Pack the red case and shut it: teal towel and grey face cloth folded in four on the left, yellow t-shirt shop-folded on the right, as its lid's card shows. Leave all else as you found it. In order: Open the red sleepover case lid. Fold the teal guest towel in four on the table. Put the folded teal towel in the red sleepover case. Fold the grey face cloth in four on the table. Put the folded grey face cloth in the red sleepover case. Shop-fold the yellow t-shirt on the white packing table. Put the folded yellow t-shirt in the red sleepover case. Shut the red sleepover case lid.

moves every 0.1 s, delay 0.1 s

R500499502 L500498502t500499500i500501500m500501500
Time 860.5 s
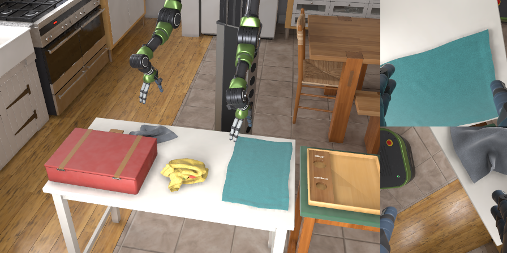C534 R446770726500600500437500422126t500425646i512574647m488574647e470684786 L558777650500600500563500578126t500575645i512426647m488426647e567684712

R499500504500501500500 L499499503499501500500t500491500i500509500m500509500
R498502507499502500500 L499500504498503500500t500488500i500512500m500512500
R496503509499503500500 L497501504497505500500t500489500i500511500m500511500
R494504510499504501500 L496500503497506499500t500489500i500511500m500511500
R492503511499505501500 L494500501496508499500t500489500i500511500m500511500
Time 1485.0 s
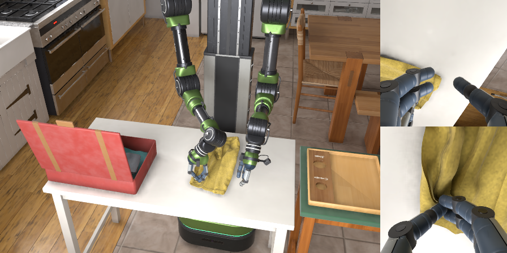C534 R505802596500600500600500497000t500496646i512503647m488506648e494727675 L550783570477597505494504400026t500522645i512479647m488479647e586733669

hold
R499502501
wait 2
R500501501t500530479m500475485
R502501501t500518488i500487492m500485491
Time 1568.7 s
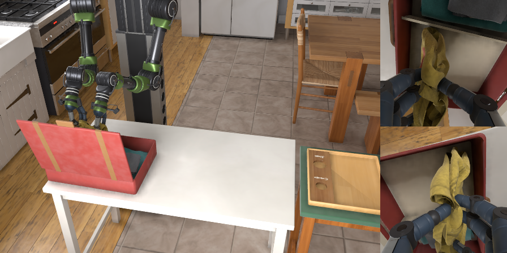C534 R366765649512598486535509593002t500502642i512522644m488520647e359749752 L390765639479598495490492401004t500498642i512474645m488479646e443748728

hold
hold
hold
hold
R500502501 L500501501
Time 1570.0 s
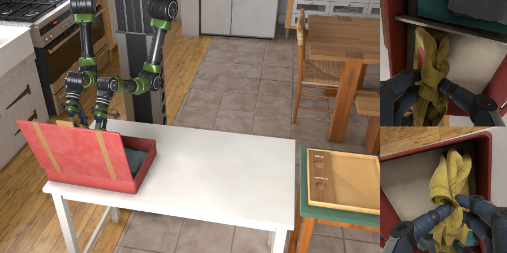C534 R366771648512598487535508593002t500502642i512522644m488520647e359750752 L390771638479598495490493401004t500498642i512474645m488479646e444749729

R497516492501500500500 L498516492501500499500
R497514490 L497515489
R497514489502499500500 L497514488501500499500
R497513487 L497513487501500499500
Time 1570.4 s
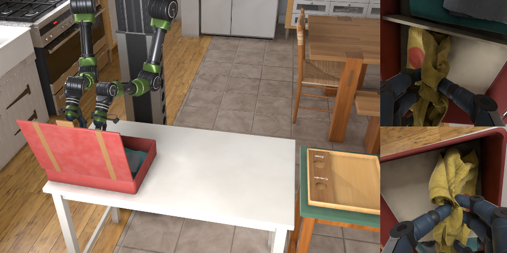C534 R365776645512598488535507593002t500502642i512522644m488520647e359749751 L389776636480598496490494401004t500498642i512474645m488479646e443748728

R497513487 L497513488501500499500
R497513487501500501500 L496512487501500499500
R496513488502500501500 L496513488501500499500
R496513487 L496513488501500499500
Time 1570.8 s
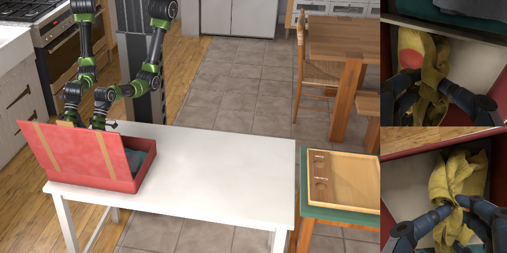C534 R364781641512599490535506594002t500502642i512522644m488520647e359748748 L388781632481598497490495401004t500498642i512474645m488479646e442746725

R496513487502500500500 L497513487502500499500
R497513487502500500500 L497513487502501499500
R497512487503500500500 L497513487502501499500
R497513487 L497513487502501498500
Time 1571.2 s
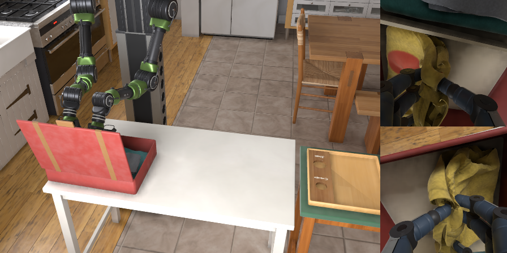C534 R363785637512599492534503594002t500502642i512522644m488520647e359745744 L387785627482598500489498401004t500498642i512474645m488479646e440744721

R496513487503500500500 L497513487502500498500
R496513487503499500500 L496512486502500498500
R496513487503499500500 L497513487503500499500
R497513487503499500500 L496512487503500499500
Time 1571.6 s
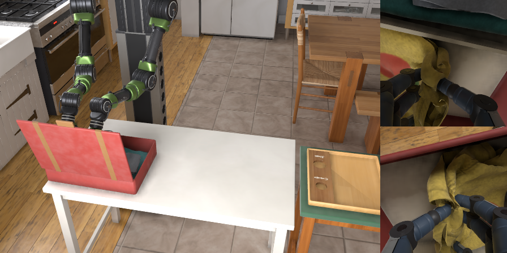C534 R361789633512599496534500594002t500502642i512522644m488520647e358742739 L386789623484599502488500401004t500498642i512474645m488479646e438741716

R497513487503500500500 L497513487503500499500
R497513487503500500500 L497513487502500498500
R497512488503500499500 L497513488502500498500
R497511490 L497512489502500498500
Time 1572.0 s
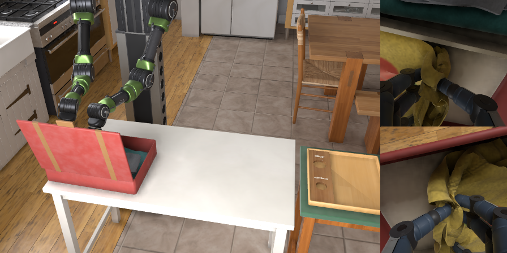C534 R361794628512599499534496594002t500502642i512522644m488520647e358738733 L385794619486599506488504401004t500498642i512474645m488479646e436736711

R497509491502500499500 L497510491502500499500
R498507493 L498507493502501499500
R498506495 L499505496
R499503498501500500500
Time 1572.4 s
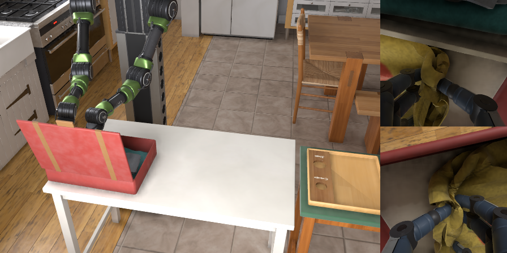C534 R360797625513599502533494594002t500502641i512522644m488520647e357734728 L384797616487599508488507401004t500498642i512474645m488479646e434732706

hold
R500500501
hold
hold
hold
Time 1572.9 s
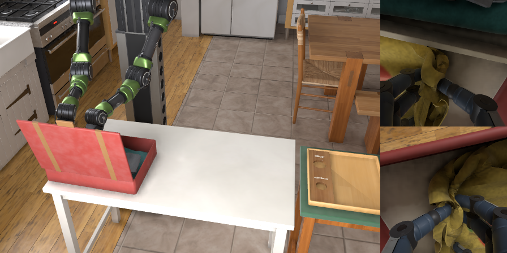C534 R359798625513599502533493594002t500502641i512522644m488520647e357733727 L384797615488599509487507401004t500498642i512474645m488479646e433730705

R500500500499500500500t500517488i500486496m500475490 L500500500499499500500t500483488i500517495m500524491
R500500500498500500500t500500497i500493499m500487495 L500500500498499500500t500500498i500511498m500513496
R500501500496500501500t500479503i500501502m500501499 L500501500497499500500t500521503i500503500m500500499
R500501500495500501500t500472504i500505502m500507500 L500501500496499501500t500528504i500500501m500495500
R500501500495500502500t500473503i500506502m500510501 L500502500495499501500t500527503m500492501
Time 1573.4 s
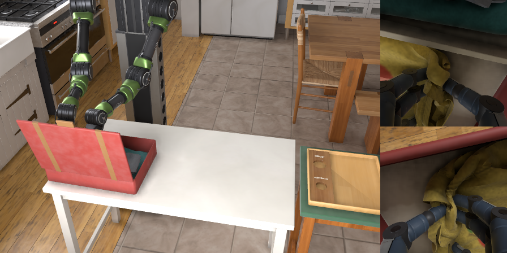C534 R359798624513599500534495594013t500490643i512521645m488518646e357734727 L384798615488599507488505401015t500510644i512476645m488480646e433731705

R500501499494500501500t500485501m500507501 L500502499494499502500t500517501i500497502m500494501
R500501499494500501500t500496500m500502500 L500502499494499501500t500505500i500498501m500498500
R500502500494500501500t500501500 L500501499494499502500t500498500
R500501500495501501500t500504499i500497499m500497499 L500501499495499501500t500495499i500503499m500503499
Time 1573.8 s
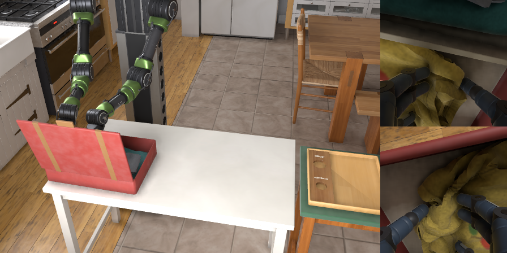C534 R359799624512599494533502594038t500471645i512526647m488526646e358736730 L384798614486599500489499401039t500530646i512473647m488474647e434733708

R500501500496501501500t500508498i500493498m500493498 L500502500496500501500t500491498i500508498m500507499
Rt500512497i500490498m500490498 Lt500488497i500512497m500510498
Rt500508498m500493499 Lt500492498i500508498
Rt500503500i500496500 Lt500497500i500505500m500504500
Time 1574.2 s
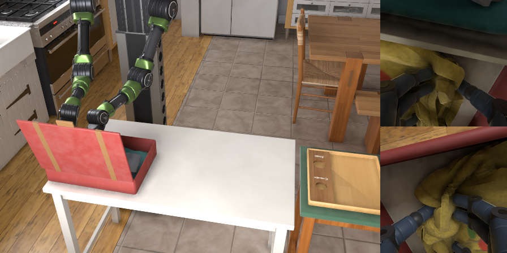C534 R359799623511599491534505594021t500481643i512519645m488519645e358737732 L384799614485599497489496401022t500520643i512480645m488481645e434734709

Rm500499501 Lt500501501
Rt500498502i500500501m500500501 Li500501501m500500501
Lt500501501
Rt500498501
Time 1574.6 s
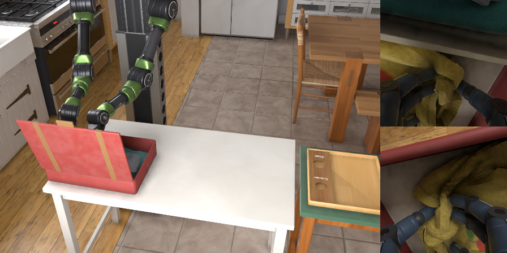C534 R359799623511599490534505594020t500481644i512517645m488517646e358738732 L384799614485599497489495401021t500520644i512481646m488483646e435735709

Ri500500501 Lt500501501
Rm500501501 Lm500499500
Ri500501501
hold
R500499500499500501500t500498501i500503500m500502500 Lt500502500i500499500m500498501
Rt500492501i500509500m500509500 L500499500499499500500t500508500i500492501m500491501
R500499499498500501500t500486500i500516500m500515500 L500499499497499501500t500513501i500485501m500484501
R499499498496500501500t500486500i500516500m500515500 L500499498496499501500t500513500i500485500m500484500
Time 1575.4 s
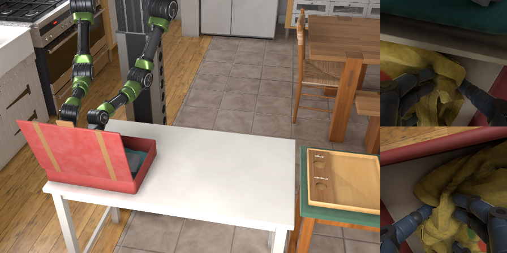C534 R359799623510599490534506594031t500474645i512522646m488523646e358738732 L384799614485599496490495401032t500526645i512478647m488478647e435735709

R499499497495500501500i500514500 L500499497495500502500i500486500
R499499496495501501500i500510500 L500499496495500502500i500489500
R499498496495501501500i500507500 L500499496495500502500i500492500
R498498495495501502500i500505500m500501500 L500498496495499501500
